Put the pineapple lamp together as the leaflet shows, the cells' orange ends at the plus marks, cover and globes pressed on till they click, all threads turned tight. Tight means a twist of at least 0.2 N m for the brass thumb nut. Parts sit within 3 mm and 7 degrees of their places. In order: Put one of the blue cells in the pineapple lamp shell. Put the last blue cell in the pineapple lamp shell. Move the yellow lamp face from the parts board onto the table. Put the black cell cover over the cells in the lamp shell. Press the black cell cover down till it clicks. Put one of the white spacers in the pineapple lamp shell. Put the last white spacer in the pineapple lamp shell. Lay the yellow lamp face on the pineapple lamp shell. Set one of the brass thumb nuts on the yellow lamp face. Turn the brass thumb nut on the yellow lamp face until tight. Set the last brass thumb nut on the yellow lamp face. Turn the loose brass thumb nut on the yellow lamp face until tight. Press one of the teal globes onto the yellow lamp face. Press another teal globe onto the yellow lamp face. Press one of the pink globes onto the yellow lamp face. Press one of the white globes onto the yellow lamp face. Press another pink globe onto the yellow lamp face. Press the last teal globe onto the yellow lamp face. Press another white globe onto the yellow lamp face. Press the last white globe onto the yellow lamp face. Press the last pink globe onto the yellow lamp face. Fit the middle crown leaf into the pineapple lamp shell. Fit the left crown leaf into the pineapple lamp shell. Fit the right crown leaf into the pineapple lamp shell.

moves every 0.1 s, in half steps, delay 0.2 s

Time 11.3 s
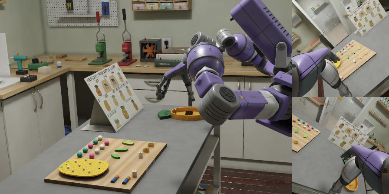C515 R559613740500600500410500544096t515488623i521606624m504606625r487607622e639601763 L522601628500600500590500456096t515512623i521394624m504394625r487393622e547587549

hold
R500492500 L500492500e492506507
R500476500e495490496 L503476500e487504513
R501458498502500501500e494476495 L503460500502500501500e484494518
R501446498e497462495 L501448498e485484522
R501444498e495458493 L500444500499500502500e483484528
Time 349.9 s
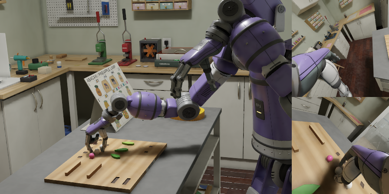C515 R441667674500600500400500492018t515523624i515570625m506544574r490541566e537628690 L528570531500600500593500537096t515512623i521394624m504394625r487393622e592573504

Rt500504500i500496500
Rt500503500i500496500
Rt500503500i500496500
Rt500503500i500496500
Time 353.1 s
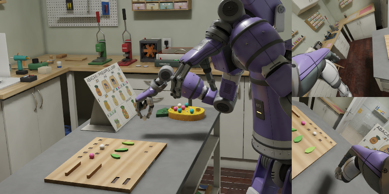C515 R493650732500600500401500514007t515531624i516562625m507545563r490543556e582631715 L528570531500600500593500537096t515512623i521394624m504394625r487393622e592573504

R595502606501512498500
R595502606501512498500e549486503
R595500606501512498500
R595500606500512500500
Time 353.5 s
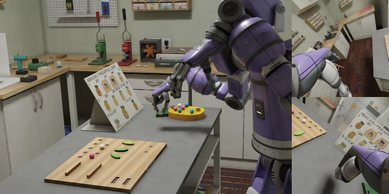C515 R513650753500600500403500523007t515531624i516562625m507545563r490543556e596628717 L528570531500600500593500537096t515512623i521394624m504394625r487393622e592573504

R594500604500512500500
R595502606501512498500
R592500603501512498500
R593502601501512498500
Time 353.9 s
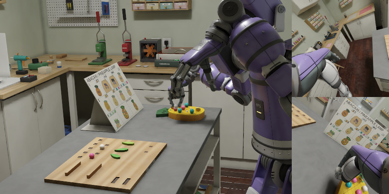C515 R533650775499600499405500531007t515531624i516562625m507545563r490543556e604624718 L528570531500600500593500537096t515512623i521394624m504394625r487393622e592573504

R588506598501512498500
R580516589501510498500
R571524579501510498500
R551534558
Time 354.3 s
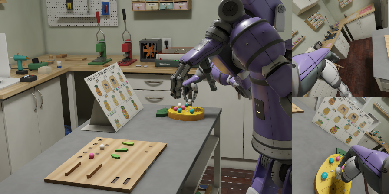C515 R549650793500600499407500537007t515531624i516562625m507545563r490543556e607616724 L528570531500600500593500537096t515512623i521394624m504394625r487393622e592573504

R530536534503504500500
R512526514
hold
hold
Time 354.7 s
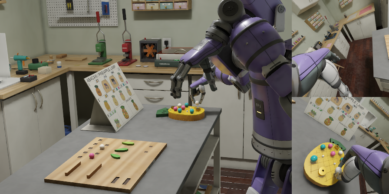C515 R561657806500600499409500542007t515531624i516562625m507545563r490543556e605612728 L528570531500600500593500537096t515512623i521394624m504394625r487393622e592573504

hold
hold
R500504500
R500508500502500501500
R500510500
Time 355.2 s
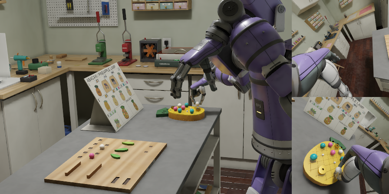C515 R561658806500600500409500542007t515531624i516562625m507545563r490543556e605612728 L528570531500600500593500537096t515512623i521394624m504394625r487393622e592573504

R500510500502500501500
R500508500
R500508500
R500508500
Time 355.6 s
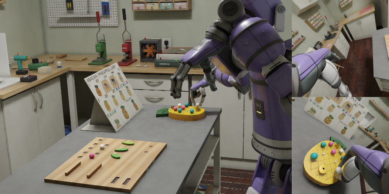C515 R561659806499600501409499542007t515531624i516562625m507545563r490543556e605613728 L528570531500600500593500537096t515512623i521394624m504394625r487393622e592573504

R500508500
hold
R500500500
hold
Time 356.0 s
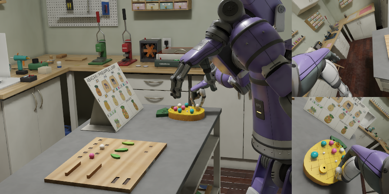C515 R561661806499600501409499542007t515531624i516562625m507545563r490543556e604613728 L528570531500600500593500537096t515512623i521394624m504394625r487393622e592573504

hold
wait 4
R500502500t503522493i503479492m500500501
Rt505533486i506468484r500500501
R500504500t505535484i507466483
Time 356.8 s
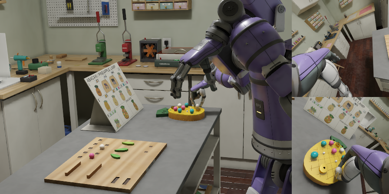C515 R561661806499600501409499542007t515531624i516562625m507545563r490543556e604613728 L528570531500600500593500537096t515512623i521394624m504394625r487393622e592573504

R500508500i507466482r500501500
R500514500m500500499
R500520500r500500499
R500522500
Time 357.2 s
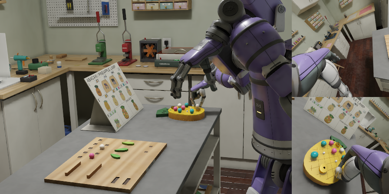C515 R561661806499600501409499542005t515532624i516561625m507545564r490543557e604613728 L528570531500600500593500537096t515512623i521394624m504394625r487393622e592573504

R500524500
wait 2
R501514498t502519493i503482493
R501508498t501500500i500499500
R500502500t500499500i500501500
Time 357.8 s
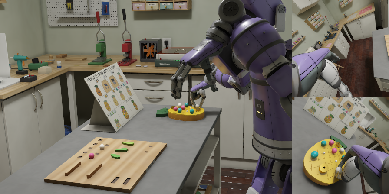C515 R561661806499600502409498542006t515532624i516561625m507545563r490543556e604614728 L528570531500600500593500537096t515512623i521394624m504394625r487393622e592573504

R500498500t500499500i500501500
R500494500t500499500i500501500
R500490500t500498500i500502500
R500474500t500493500i500507500m500499504r500499504
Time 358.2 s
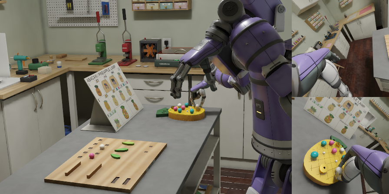C515 R561661806499600501409499542009t515530624i515563625m507545563r490543556e604613728 L528570531500600500593500537096t515512623i521394624m504394625r487393622e592573504

R495460493t500494500r500499505
R474456472500498500500m500498508r500499505
R450462448m499499507r500499505
R425472423499496502500m499500506r500499505
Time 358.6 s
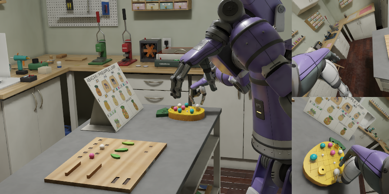C515 R561656805499600501409499542017t515524624i515569625m507544566r490542559e606612728 L528570531500600500593500537096t515512623i521394624m504394625r487393622e592573504

R413484411499494502500m500500502r500499504
R406494403500494500500m500501502
R401498399498494499500
R401500399497492500500e472534478
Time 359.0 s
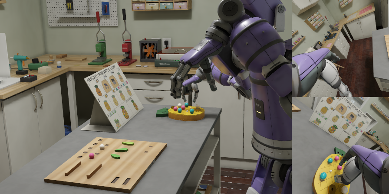C515 R547650792499600501408499540019t515523624i515571625m506543573r490541565e608618723 L528570531500600500593500537096t515512623i521394624m504394625r487393622e592573504

R402500398497492500500
R401500396499494502500
R401500399500494500500
R400500398500492500500
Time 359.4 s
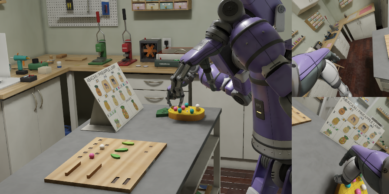C515 R526650770500600501406499535019t515523624i515571625m506544574r490540566e603624718 L528570531500600499593500537096t515512623i521394624m504394625r487393622e592573504

R401500399499492502500
R401500396497494500500
R402500398498494499500
R398498397500494500500
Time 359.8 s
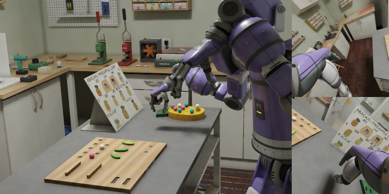C515 R506650750500600501405499531019t515523624i515571625m506544574r490540566e593628716 L528570531500600499593500537096t515512623i521394624m504394625r487393622e592573504

R403498400499494502500e417510483
R401498399499494502500
R402500398500492500500
R402502398500492500500
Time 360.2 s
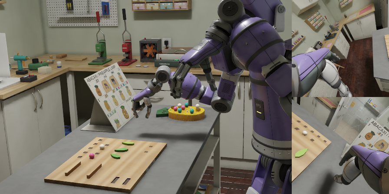C515 R486650729500600500404500527019t515523624i515571625m506544574r490540566e577630715 L528570531500600499593500537096t515512623i521394624m504394625r487393622e592573504

R403500400499494502500
R404504402499494502500
R411510407499494502500
R419522416499494502500
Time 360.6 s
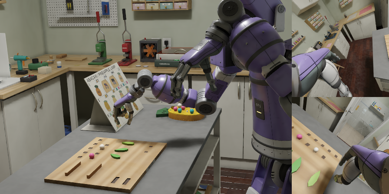C515 R465650708501600500403500523019t515523624i515571625m506544574r490540566e557630709 L528570531500600499593500537096t515512623i521394624m504394625r487393622e592573504

R432534428499496502500
R454544451
R475546473499498502500
R491532488
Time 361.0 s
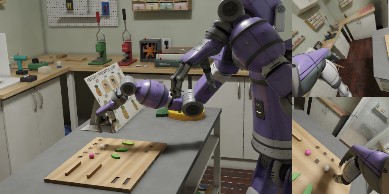C515 R448654691501600500402501519019t515523624i515571625m506544574r490540566e542628699 L528570531500600499593500537096t515512623i521394624m504394625r487393622e592573504

hold
hold
hold
R501516496
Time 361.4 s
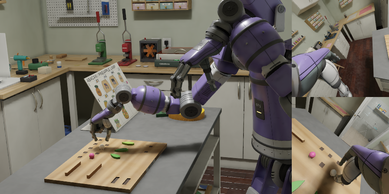C515 R445660687500600500402500519019t515523624i515571625m506544574r490540566e541629695 L528570531500600500593500537096t515512623i521394624m504394625r487393622e592573504

R501530493
R501538493
R500532497
R501520498
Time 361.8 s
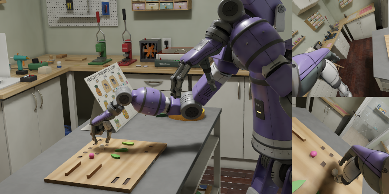C515 R445663686500600500402500519019t515523624i515571625m506544574r490540566e541629694 L528570531500600500593500537096t515512623i521394624m504394625r487393622e592573504

hold
hold
R500500500
Rt500502500i500498500
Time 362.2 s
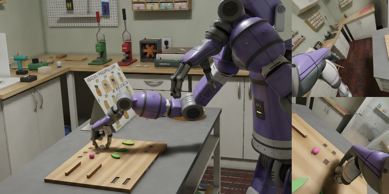C515 R445667686500600500402500519019t515523624i515571625m506544574r490540566e542630694 L528570531500600500593500537096t515512623i521394624m504394625r487393622e592573504

Rt500504500i500496500
Ri500496500
Rt500503500i500496500
Rt500503500i500496500
Rt500503500i500495500
Rt500503500i500495500
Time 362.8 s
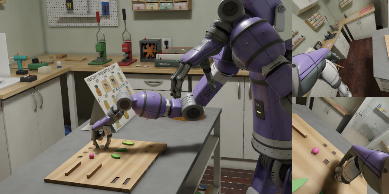C515 R445667686500600500402500519013t515527624i516567625m506544574r490540566e542630694 L528570531500600500593500537096t515512623i521394624m504394625r487393622e592573504

Rt500503500i500495500
Rt500501500i500497499
Rt500506498i501493497m500500498r500500499
Rt501511497i502488496m500500497r500500497
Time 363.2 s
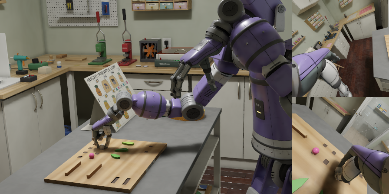C515 R445667686500600500402500519009t515529624i515563626m506544574r490540566e542630694 L528570531500600500593500537096t515512623i521394624m504394625r487393622e592573504

Rt501513496i502488496m500500497
Rm500500497r500500497
Ri502488496m500500497r500500497
Rm500500497
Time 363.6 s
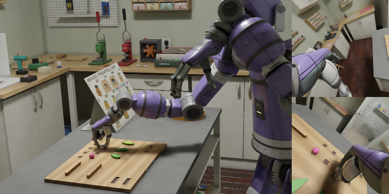C515 R445667686500600500402500519007t515530624i516561625m506544572r490540563e542630694 L528570531500600500593500537096t515512623i521394624m504394625r487393622e592573504

Rm500500497r500500497
hold
R500496500m500500497r500501497
R500478500
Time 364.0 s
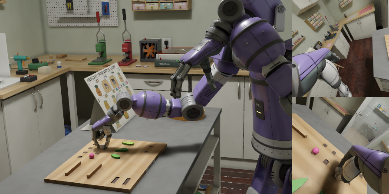C515 R445667686500600500402500519007t515530624i516561625m506544568r490541561e542630694 L528570531500600500593500537096t515512623i521394624m504394625r487393622e592573504

R503456502m500500497r500501498
R515434517500506500500
R533426536500514500500
R557442563500526500500t501512497m500501499r500501499
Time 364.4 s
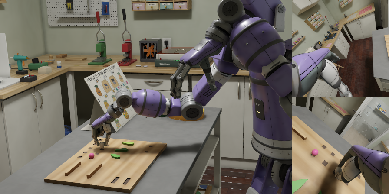C515 R445664686500600500402500519007t515530624i516561625m506544565r490541557e542630694 L528570531500600500593500537096t515512623i521394624m504394625r487393622e592573504

R577462583501534498500
R588482595501540498500
R596492601501542498500
R596500601500542497500
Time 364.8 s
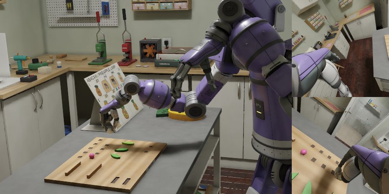C515 R455651697499600500406499534008t515530624i516561625m506545563r490543556e548630701 L528570531500600500593500537096t515512623i521394624m504394625r487393622e592573504

R598500605500544497500
R596500604501544498500
R598502602501544498500
R599502606501546498500
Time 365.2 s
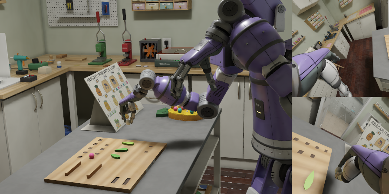C515 R473650715500600500418500557008t515530624i516561625m506545563r490543556e563634706 L528570531500600500593500537096t515512623i521394624m504394625r487393622e592573504

R596502604501544498500
R596502604501544498500
R598502602500544497500
R599502604500544497500
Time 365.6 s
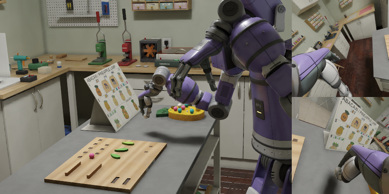C515 R493650736499600500439500580008t515530624i516561625m506545563r490543556e576635708 L528570531500600500593500537096t515512623i521394624m504394625r487393622e592573504

R596502604501544498500
R598502605501544498500
R596502601501542498500
R594504600501542498500e522486520
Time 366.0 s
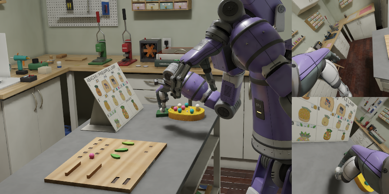C515 R512650757500600499466501594008t515530624i516561625m506545563r490543556e584635708 L528570531500600500593500537096t515512623i521394624m504394625r487393622e592573504

R590506596501540498500
R583514588501538498500
R572524577501534498500
R550534552501522498500
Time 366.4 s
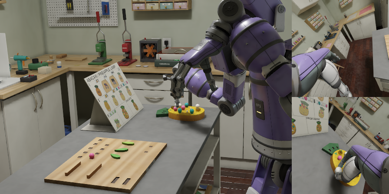C515 R534651780500600499499501600008t515530624i516561625m506545563r490543556e588633712 L528570531500600500593500537096t515512623i521394624m504394625r487393622e592573504

R531536532503514500500
R513526513
hold
R500502500
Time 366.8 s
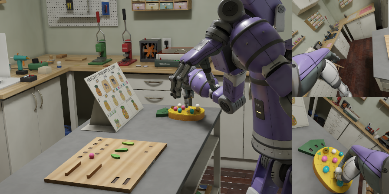C515 R546656792500600499516501599008t515530624i516561625m506545563r490543556e589631713 L528570531500600500593500537096t515512623i521394624m504394625r487393622e592573504

hold
hold
R499504502501500498500
R499508504503500500500t502513496
R499510502503500500500
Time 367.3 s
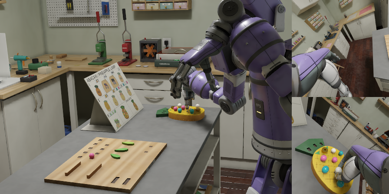C515 R546658792500600500517500599008t515530624i516561625m506545563r490543556e589632713 L528570531500600500593500537096t515512623i521394624m504394625r487393622e592573504

R500510500
R500508500
R500508500
R500508500
